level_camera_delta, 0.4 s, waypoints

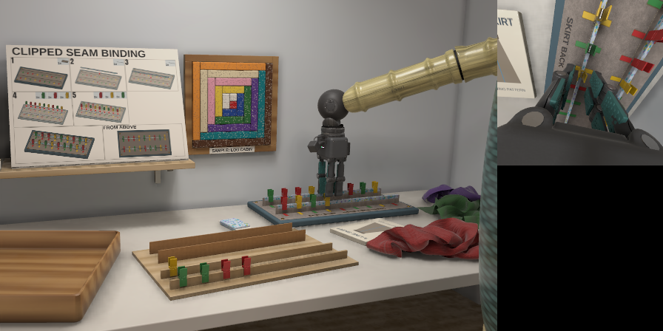R 232 339 1465, 0 100 1, -36 0 93, 28. Base. Camera 1200, 0 19 98, 100 -2 0

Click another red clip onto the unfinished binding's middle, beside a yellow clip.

R431480359500497500500 B500500500
